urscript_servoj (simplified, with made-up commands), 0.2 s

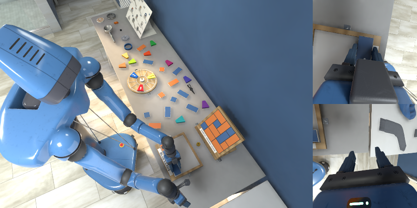R joints 17 34 105 0 -109 120, 635 -388 1008, 47 -15 -87, 57 -70 43, 59. L joints -33 34 74 16 -79 -28, 599 -191 872, 26 -49 -83, -88 -47 0, 46. Torso joints 607. Base. Camera 514 -481 2178, -4 51 -86, 100 5 -2
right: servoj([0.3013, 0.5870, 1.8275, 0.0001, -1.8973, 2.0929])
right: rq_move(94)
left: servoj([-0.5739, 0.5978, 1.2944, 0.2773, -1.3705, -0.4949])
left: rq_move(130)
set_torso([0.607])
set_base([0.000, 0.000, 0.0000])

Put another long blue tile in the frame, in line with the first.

right: servoj([0.3013, 0.5866, 1.8290, 0.0001, -1.8981, 2.0929])
left: servoj([-0.5752, 0.5991, 1.2831, 0.2777, -1.3606, -0.4969])
left: rq_move(157)
set_base([0.000, 0.000, -0.0004])
